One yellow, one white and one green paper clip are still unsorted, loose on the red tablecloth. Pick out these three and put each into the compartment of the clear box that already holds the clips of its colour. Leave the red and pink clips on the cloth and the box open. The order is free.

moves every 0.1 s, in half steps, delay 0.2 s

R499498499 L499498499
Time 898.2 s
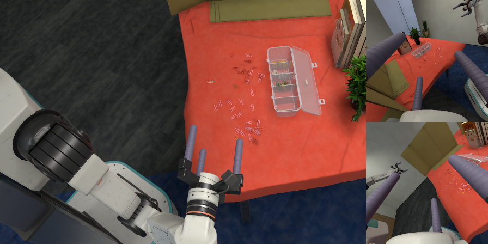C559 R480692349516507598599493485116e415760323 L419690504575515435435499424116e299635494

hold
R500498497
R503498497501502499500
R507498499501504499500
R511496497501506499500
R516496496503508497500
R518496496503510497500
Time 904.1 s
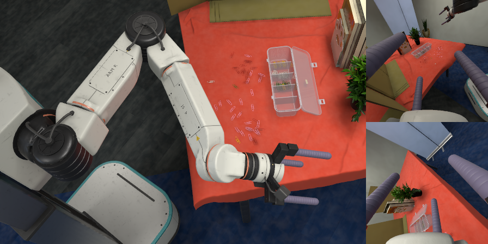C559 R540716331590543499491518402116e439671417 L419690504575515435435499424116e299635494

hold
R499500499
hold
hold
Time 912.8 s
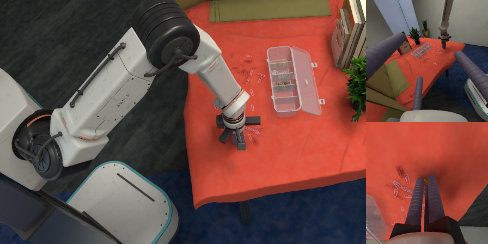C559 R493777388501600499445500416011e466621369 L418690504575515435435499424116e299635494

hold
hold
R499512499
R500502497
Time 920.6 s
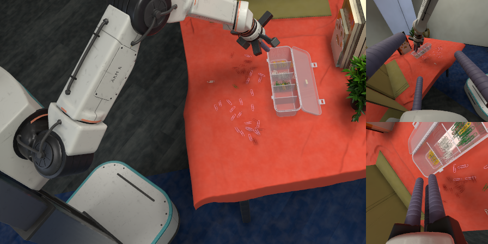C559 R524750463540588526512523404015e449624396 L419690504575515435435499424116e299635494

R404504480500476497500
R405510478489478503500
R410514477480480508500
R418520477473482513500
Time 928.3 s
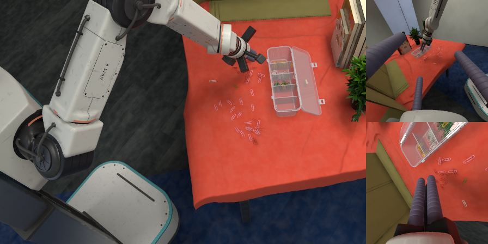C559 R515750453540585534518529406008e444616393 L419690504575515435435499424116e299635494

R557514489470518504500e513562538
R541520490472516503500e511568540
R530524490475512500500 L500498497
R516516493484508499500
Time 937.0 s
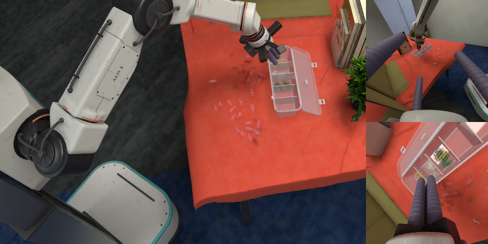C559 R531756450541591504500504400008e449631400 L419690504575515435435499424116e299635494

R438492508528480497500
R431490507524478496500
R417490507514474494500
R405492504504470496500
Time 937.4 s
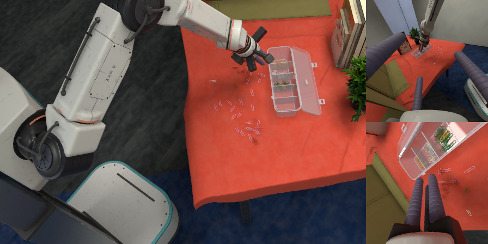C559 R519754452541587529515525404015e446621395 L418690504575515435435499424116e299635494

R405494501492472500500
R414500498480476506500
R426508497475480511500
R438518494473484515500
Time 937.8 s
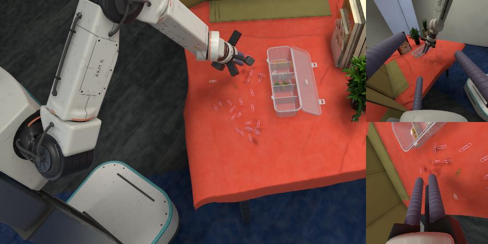C559 R499753454536584540535528410015e438614395 L418690504575515435435499424116e299635494

R446524494473486518500
R451526493472486520500e557528483
R459528493470488518500e552540493
R462532493472490520500e551550500
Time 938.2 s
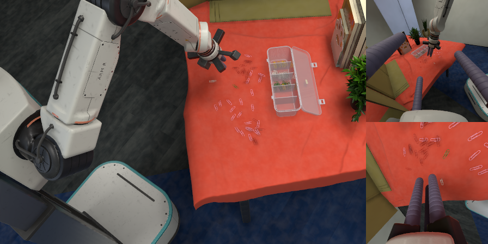C559 R484756453522594526545514412015e442613391 L418690504575515435435499424116e299635494

R469534491473492518500
R476530493477492517500
R486518494486496511500
hold
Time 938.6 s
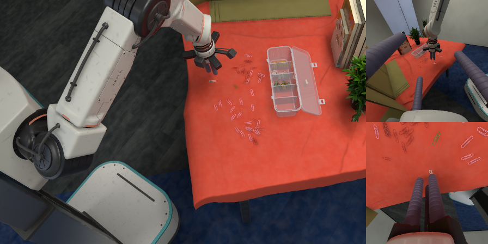C559 R476764452507600507551502414015e452621391 L418690504575515435435499424116e299635494

R497498497
hold
R500504497
R501526496
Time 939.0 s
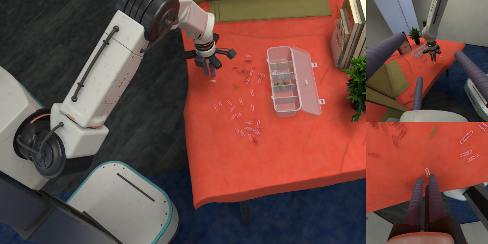C559 R474766451502600500552499415015e454625391 L419690504575515435435499424116e299635494

R500548494
R500546497
R501532499
R500518497
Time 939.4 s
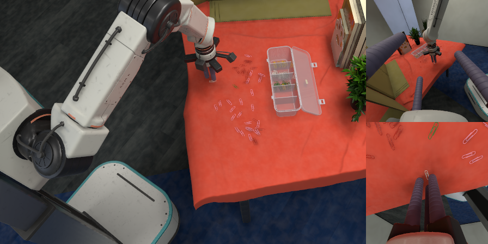C559 R474772451502600500552499415015e455629394 L418690504575515435435499424116e299635494

R499512496
R497506497
R494506497
R494506497
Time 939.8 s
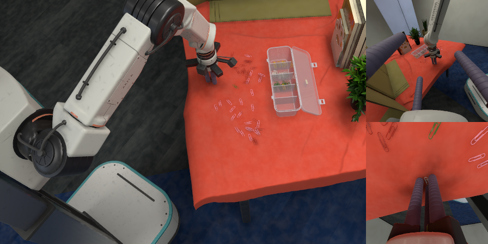C559 R474777451502600500552499415015e456633395 L418690504575515435435499424116e299635494

hold
hold
hold
R494506497
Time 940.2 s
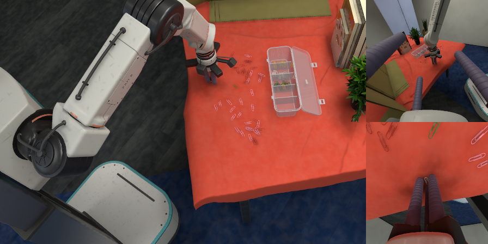C559 R474777451503600500552499415015e455633395 L418690504575515435435499424116e299635494

R493506496
hold
hold
hold
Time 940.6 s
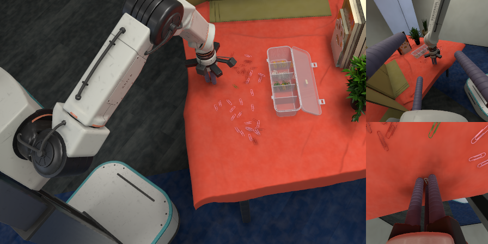C559 R474777451503600501552499415015e455633396 L418690504575515435435499424116e299635494

R494510497
R493514496
hold
R492514497
hold
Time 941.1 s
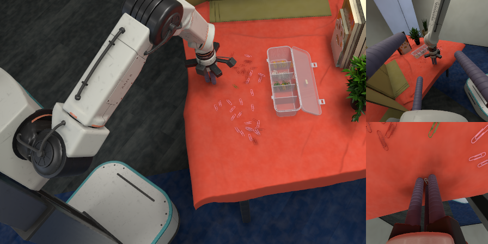C559 R474777451503600501552499415014e455633396 L418690504575515435435499424116e299635494

R493514496500498500496
hold
hold
R496514496499502501497
hold
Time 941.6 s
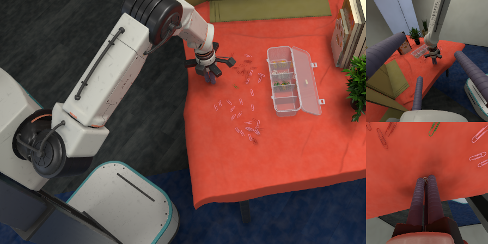C559 R474777451503600501553499415011e455633396 L418690504575515435435499424116e299635494

R496514496500500500495
hold
R496514496500500500510
hold
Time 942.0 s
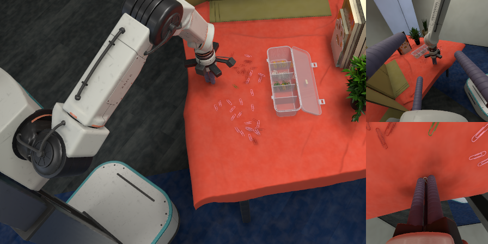C559 R473777451503600500553499415009e455633396 L418690504575515435435499424116e299635494

R499502496
R493488496500500500482
R496466496
R499448496
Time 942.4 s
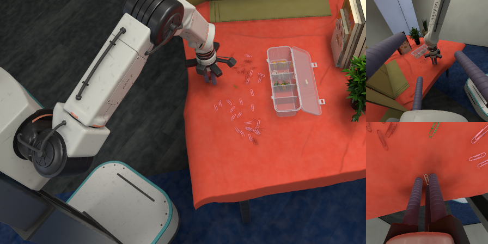C559 R474777451503600500553499415019e455633395 L419690504575515435435499424116e299635494

R500464497
hold
R501500499 L501500499
hold
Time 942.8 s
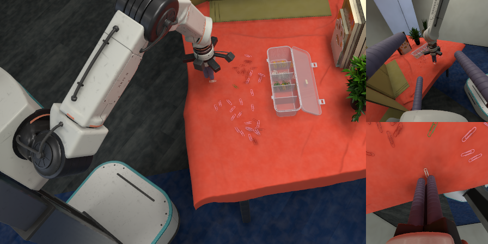C559 R473769451503600501553499415008e454627393 L418689504575515435435499424116e299635494

hold
hold
hold
hold
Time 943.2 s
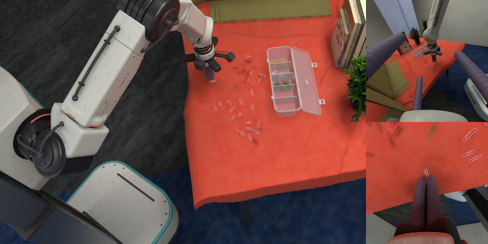C559 R474769451503600500553499415008e454627393 L418690504575515435435499424116e299635494

hold
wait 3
R499488499499500501510
R500478497499502501508 L500498497
R504478499
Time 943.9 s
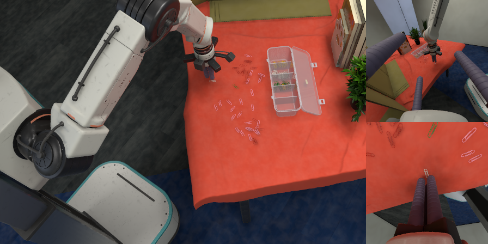C559 R474769451503600500553499415008e454627393 L418690504575515435435499424116e299635494

R507486499
hold
hold
hold
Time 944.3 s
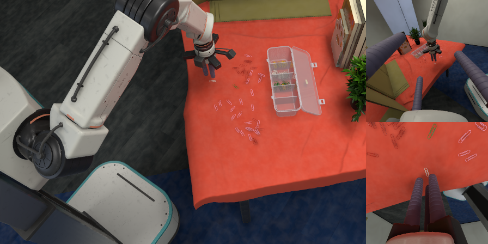C559 R474766451503600500552498415016e454625391 L418690504575515435435499424116e299635494

hold
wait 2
R500526497
R501552499501498499500
R501550499
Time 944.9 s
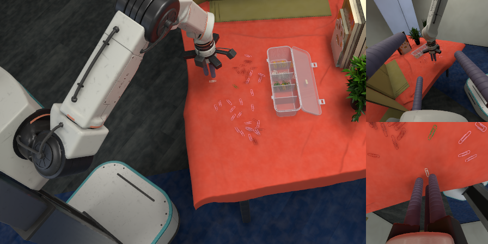C559 R475766451502600500552498415016e455625391 L418690504575515435435499424116e299635494

R501532499
R500520497
R499512499
R496506499
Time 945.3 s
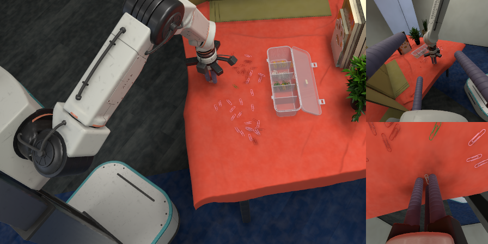C559 R475776451503600500553498415016e456632395 L419690504575515435435499424116e299635494

R493506499
hold
R496504496
hold
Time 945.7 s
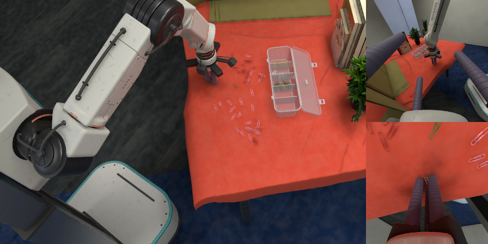C559 R474777451503600500553499415016e456633395 L418690504575515435435499424116e299635494

hold
R496508496
R496512496
hold
R494514497
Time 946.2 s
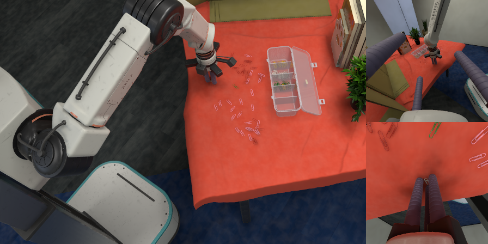C559 R474777451503600500553499415016e455633396 L418690504575515435435499424116e299635494

hold
R494514497500498500494
hold
R496514496500500500500
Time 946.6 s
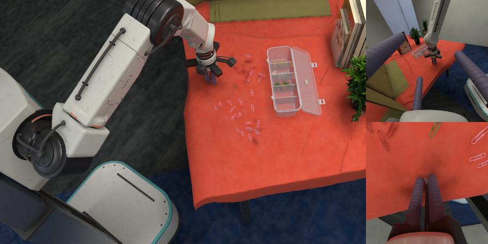C559 R474777451503600500553499415015e455633396 L418690504575515435435499424116e299635494

hold
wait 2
R499512496
R499500496
R500486497500500500495
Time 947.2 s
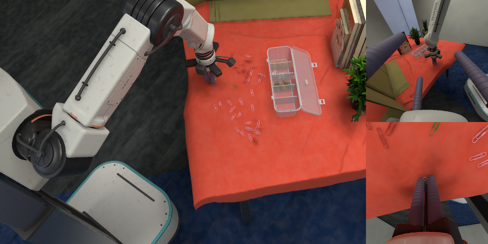C559 R474777451503600500554499416010e456633395 L418690504575515435435499424116e299635494

R500464497500500500495
R499448496501500499495
R499464496
R500488497
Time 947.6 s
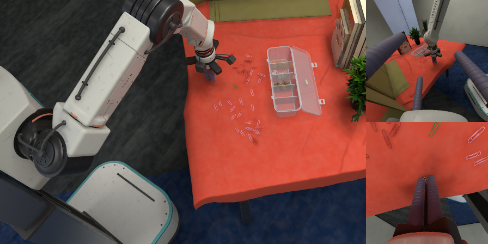C559 R474772451503600500553499416009e455630394 L419690504575515435435499424116e299635494

hold
hold
hold
R497498497
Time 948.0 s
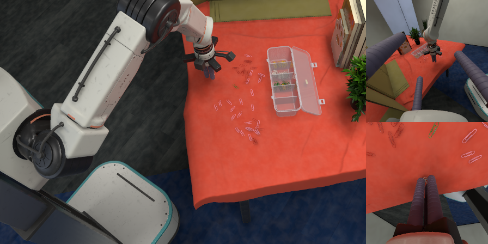C559 R474769451503600501554499416009e455627392 L418690504575515435435499424116e299635494

hold
hold
hold
R513480501511504492500
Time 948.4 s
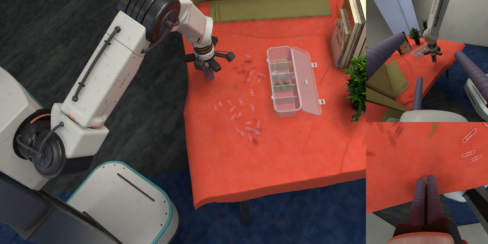C559 R474769451503600501554499416009e455627392 L418690504575515435435499424116e299635494

R524462504524508485500
R530454504527510482500
R534456503527510482500
R542460503528512483500
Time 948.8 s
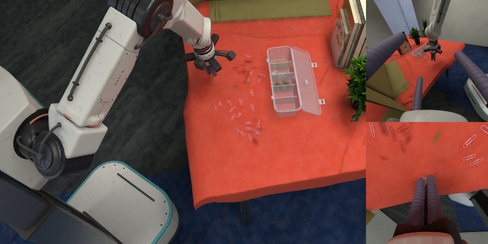C559 R477764452511599512550505414009e452622391 L419690504575515435435499424116e299635494

R548462503528514483500
R557466503528516483500
R565470503527516485500
R576476500525520489500
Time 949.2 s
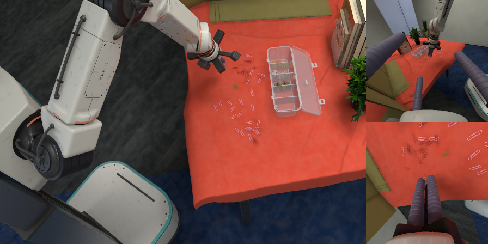C559 R487756453525592530543517411009e442613392 L419690504575515435435499424116e299635494

R589482499523524492500
R598488496511526497500
R600492493500528503500
R591496489487528504500
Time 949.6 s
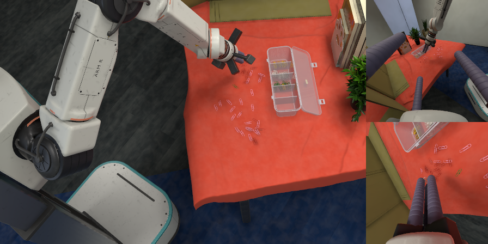C559 R505751454538584540530530409009e439614395 L418690504575515435435499424116e299635494

R576502489479526504500e528542511
R562508489473522504500e518552527
R554512489472518503500e515560533
R544520490472516503500e513566535
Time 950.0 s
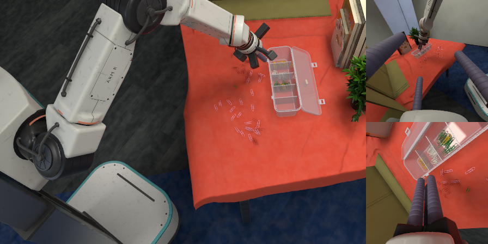C559 R524751452541588523510520403009e448620393 L419690504575515435435499424116e299635494

R530524490473514501500e511566534
R516514493e506544523
R504502496496502499500e501520510
hold
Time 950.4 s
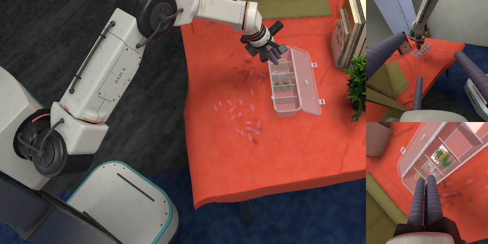C559 R533756450540592500499500400009e451632399 L419690504575515435435499424116e299635494

hold
R503512500
R508526500
R516540499
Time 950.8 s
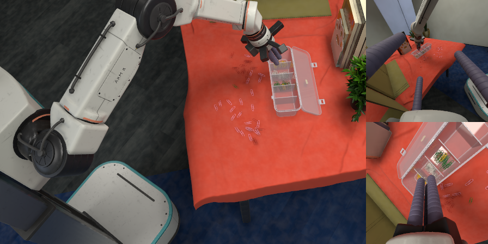C559 R533756450541591499498500400009e451633400 L418689504575515435435499424116e299635494

R521548499
R523548497
R520542497
R513528499
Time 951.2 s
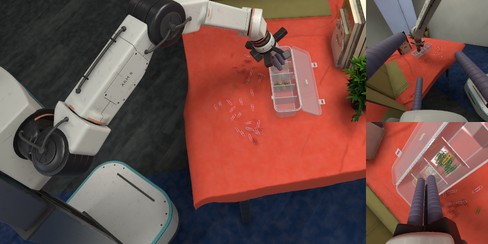C559 R537766450540592499498499400009e454642401 L419690504575515435435499424116e299635494

R507516499501498499510
R501504499501498499506
hold
hold
